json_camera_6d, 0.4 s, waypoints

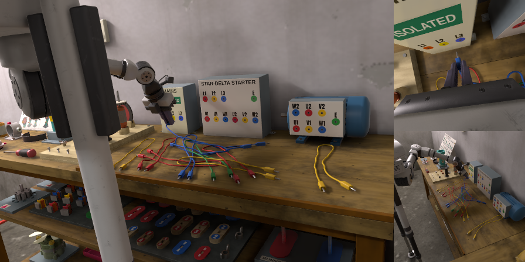R -104 -38 1229, 33 71 63, 86 5 -51, 10. Base. Camera 343, -11 -96 -26
{"arm": {"position": [-0.104, -0.038, 1.229], "rotation": [0.398, -0.705, 0.587, 0.856, 0.055, -0.514], "gripper": 0.010}, "base": [0.000, 0.000, 0.000]}

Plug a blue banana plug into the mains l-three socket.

{"arm": {"position": [-0.084, -0.048, 1.234], "rotation": [0.392, -0.706, 0.591, 0.859, 0.051, -0.509], "gripper": 0.000}, "base": [0.000, 0.000, 0.000]}
